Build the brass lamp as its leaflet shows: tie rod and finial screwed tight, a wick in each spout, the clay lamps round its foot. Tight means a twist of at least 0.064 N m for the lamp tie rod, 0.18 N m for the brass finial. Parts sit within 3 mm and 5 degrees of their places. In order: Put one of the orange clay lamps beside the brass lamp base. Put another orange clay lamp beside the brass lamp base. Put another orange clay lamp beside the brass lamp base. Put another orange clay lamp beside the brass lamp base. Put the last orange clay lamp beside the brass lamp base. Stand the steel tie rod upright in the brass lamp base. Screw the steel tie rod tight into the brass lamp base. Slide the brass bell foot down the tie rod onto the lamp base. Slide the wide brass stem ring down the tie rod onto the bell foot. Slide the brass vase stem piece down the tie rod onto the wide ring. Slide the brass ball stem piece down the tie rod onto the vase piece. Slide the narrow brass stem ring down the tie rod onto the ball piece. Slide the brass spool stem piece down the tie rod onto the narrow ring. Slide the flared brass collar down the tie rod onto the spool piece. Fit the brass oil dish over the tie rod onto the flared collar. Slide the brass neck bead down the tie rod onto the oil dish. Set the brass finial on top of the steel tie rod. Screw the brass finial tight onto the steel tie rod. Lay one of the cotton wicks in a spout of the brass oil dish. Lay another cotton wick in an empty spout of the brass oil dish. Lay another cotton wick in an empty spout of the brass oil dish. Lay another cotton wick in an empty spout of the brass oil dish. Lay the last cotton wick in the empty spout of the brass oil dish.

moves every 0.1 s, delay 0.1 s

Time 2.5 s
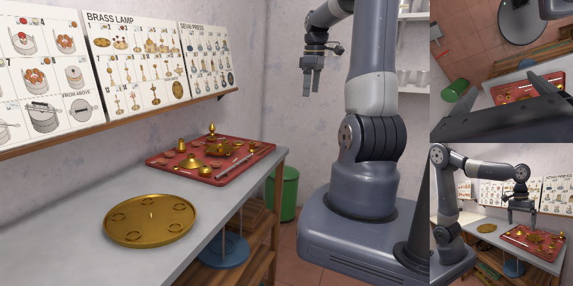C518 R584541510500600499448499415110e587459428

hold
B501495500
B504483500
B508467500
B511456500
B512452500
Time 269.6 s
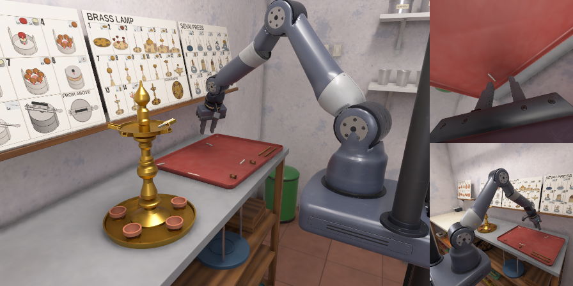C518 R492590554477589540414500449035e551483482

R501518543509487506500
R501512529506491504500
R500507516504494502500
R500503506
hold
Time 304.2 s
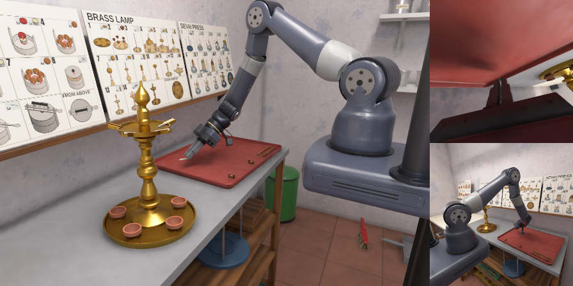C518 R478597498434567466546500411005e539479494

R535514484
R522516490
R510514496
R503508498
R501503499
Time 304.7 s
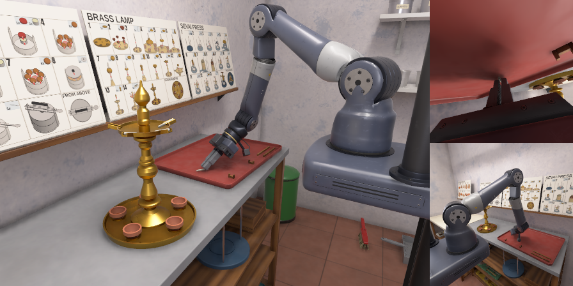C518 R491604492434567465547500412005e542481498

hold
hold
R501499500
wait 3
R500500499500500500514
R500500499500500500512
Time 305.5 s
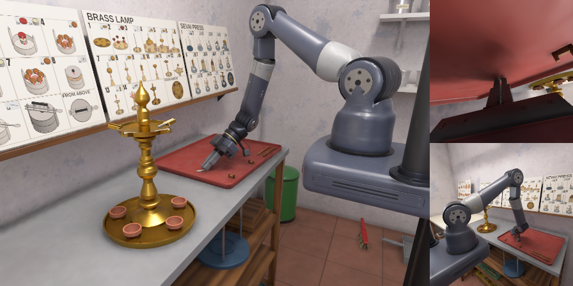C518 R491604492434567465547500412004e542482498

hold
hold
R501496500
R500488500501500499500
R499484499503498494518
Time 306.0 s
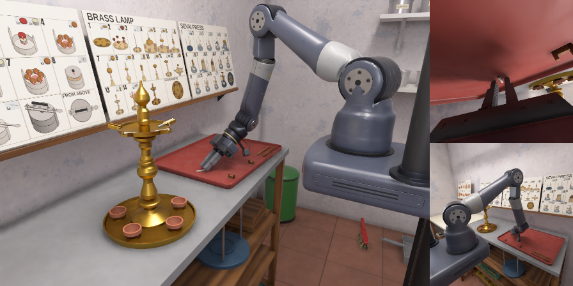C518 R491602492435567465547500412016e542480497

R496485498508493485500
R493489499513491479500
R492492501516490477500
R492495502516490477500
R493495502517492477500
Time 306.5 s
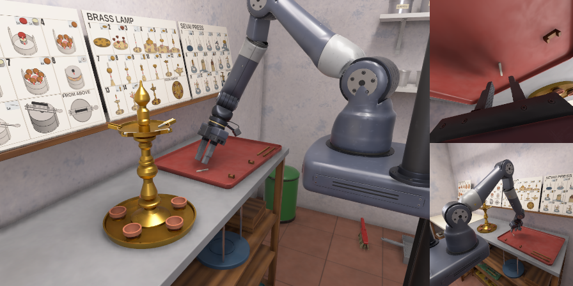C518 R488597492464590474559500419034e539469485

R494495502519494477500
R496496500520498476500
R498498498521503474500
R501499497521509474500
R504501495518514476500
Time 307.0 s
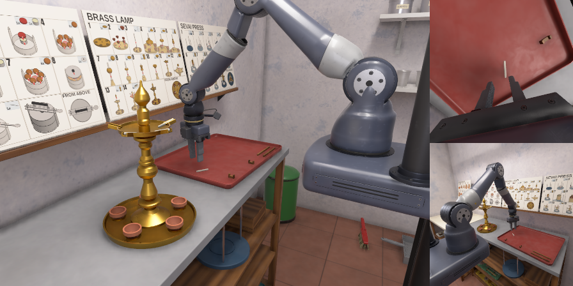C518 R485595492514599510560500420034e525470465

R505502493514514480500
R505502494508510487500
R504501497504506493500
R503500499
hold
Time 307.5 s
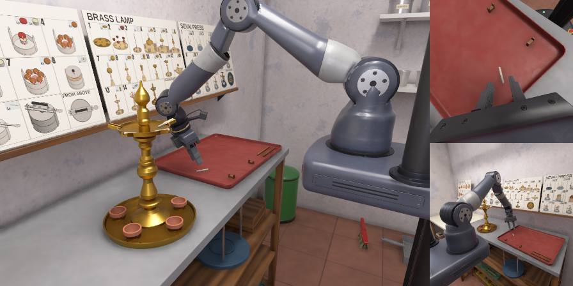C518 R486596490537591520547500412034e518478460

hold
R502500501500500500484
R508504504
R514508507500501500500
R518513509
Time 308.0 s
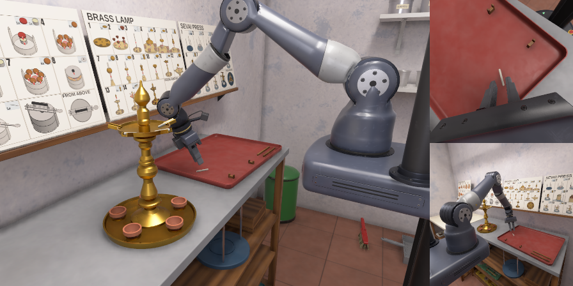C518 R488598491537591520547500412018e518479461

R519516510500502500500
R514515508
R507511504
R503507501
R502502500
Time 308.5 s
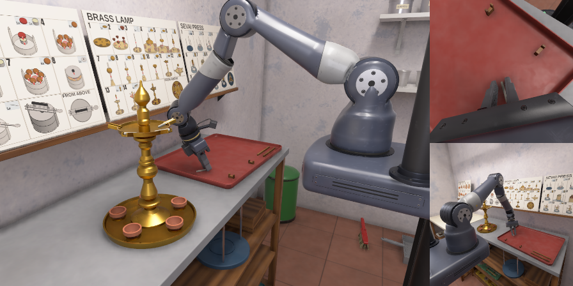C518 R495605494538591519545500411018e518482465

hold
R501499500500500500482
hold
hold
hold
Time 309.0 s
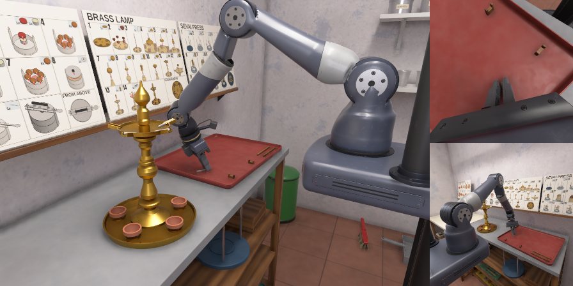C518 R495605494538591519545500411005e518482465

hold
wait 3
R501492499
R499482497500500501500
R494470491499502502500
R487461483498503502500
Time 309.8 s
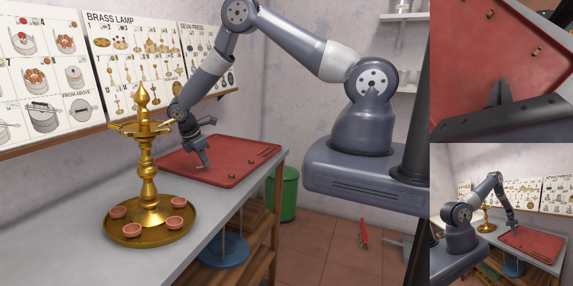C518 R493598493537591518544500410005e520477463

R480457474498505503500
R476458469498506504500
R473457466498507505500
R473458465498507505500
R473458466498507505500
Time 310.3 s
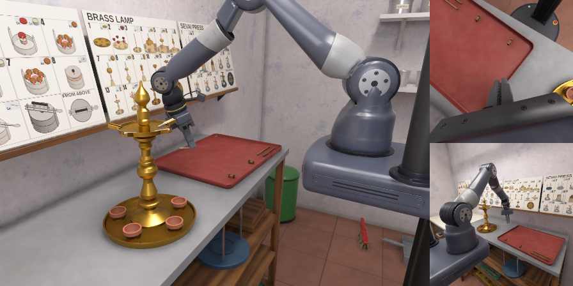C518 R481577478532594512535501406005e524467455

R473458467498507505500
R473458466498507506500
R474459467498506506500
R474459467498506505500
R473459466498507505500
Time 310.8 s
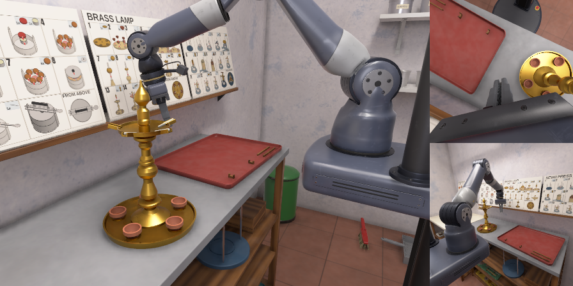C518 R464552457522597505521501402005e528460444

R475463461498507505500
R477469457499507504500
R480478450499507503500
R484489446499506502500
R490498446500506501500
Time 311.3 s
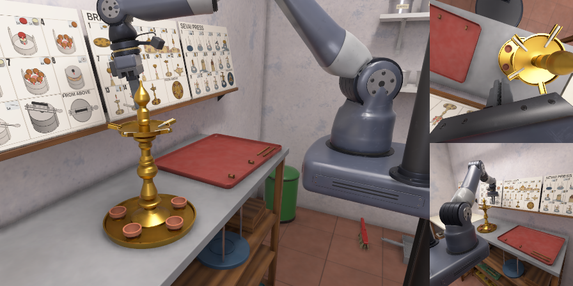C518 R452538435517599502509500400005e526461436

R494505451500505501500
R498506464499503501500
R500504479499502500500
R501501490
hold
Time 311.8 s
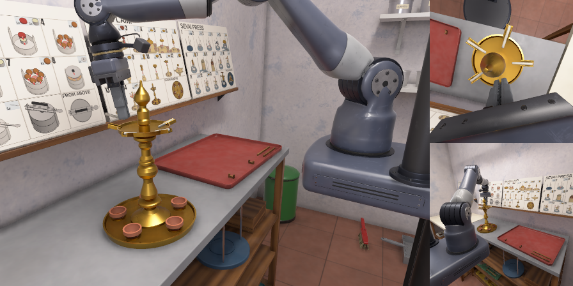C518 R449541415516599500502500400005e523466426

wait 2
R501499501
R502500501
R504505501
R506510501
R506512501
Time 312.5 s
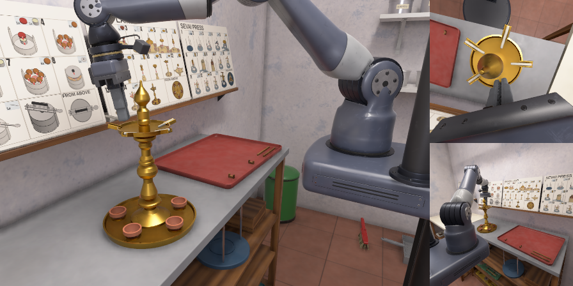C518 R450542415516599500503500400005e523466425

R504510501
R502505501
hold
hold
hold
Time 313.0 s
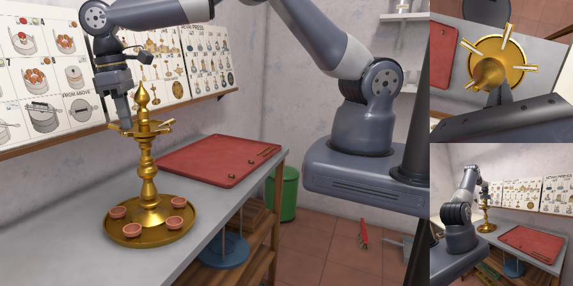C518 R451546415516599500503500400005e523466426

hold
hold
R502499500
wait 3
R502499501500500500514
R502499501500500500508
hold
R501499500
R500496500
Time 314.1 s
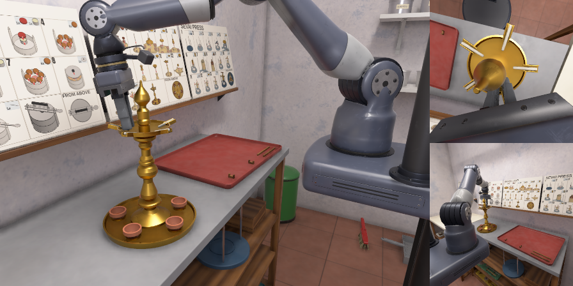C518 R451546415516599500503500400013e523465426

R498492500
R495486500
R492480500
R492479501
R494484501
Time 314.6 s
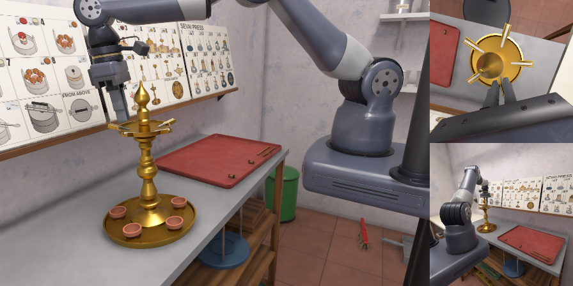C518 R448539415516599500503500400013e521468425

R497490500
R499495500
hold
hold
hold
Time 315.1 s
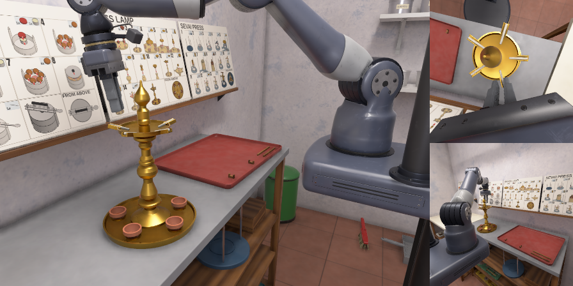C518 R446536415516599500503500400013e521469425

R503493496500496501528
R506486489500491501500
R512477476500486501500
R518472465500483501500
R525476457500487501500
R531484453
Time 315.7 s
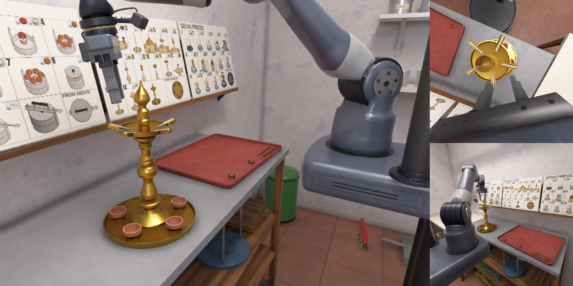C518 R450527405515599503522500402041e525464420

R536495452500503500500
R538504454500510499500
R539509455499514499500
R535510460499515499500
R527508470499511499500
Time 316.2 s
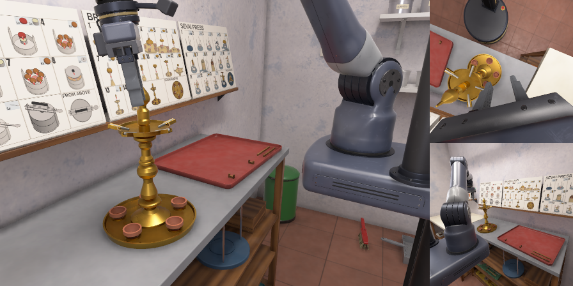C518 R471527377515599502511500401041e540453409

R517505482500507499500
R508501492
hold
R501499501
hold
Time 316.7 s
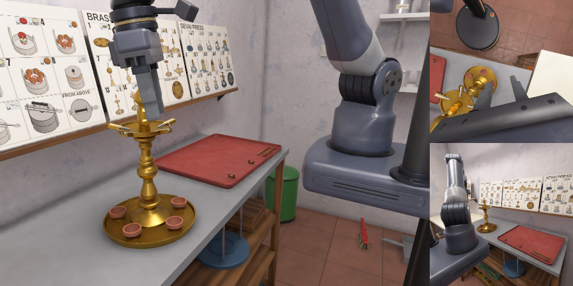C518 R477529370516599501502500400041e541452407

hold
hold
hold
R500500502
hold
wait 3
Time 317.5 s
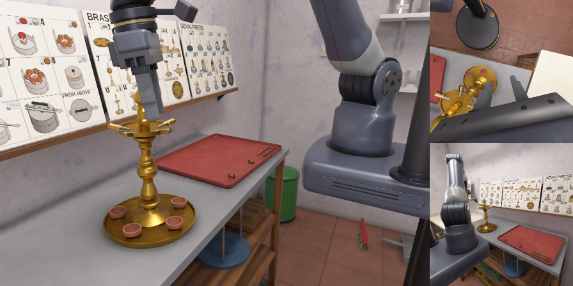C518 R476529370516599501503500400041e541452408

hold
hold
hold
hold
hold
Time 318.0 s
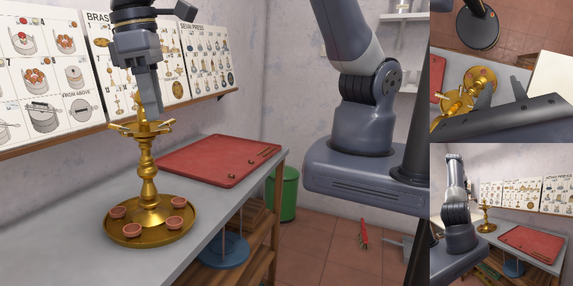C518 R476529370516599501503500400041e541452408

hold
hold
hold
hold
hold
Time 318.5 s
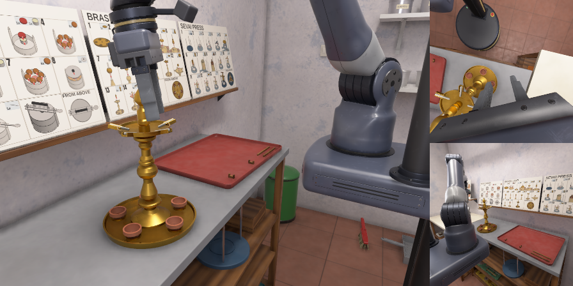C518 R476529370516599501503500400041e541452408

done
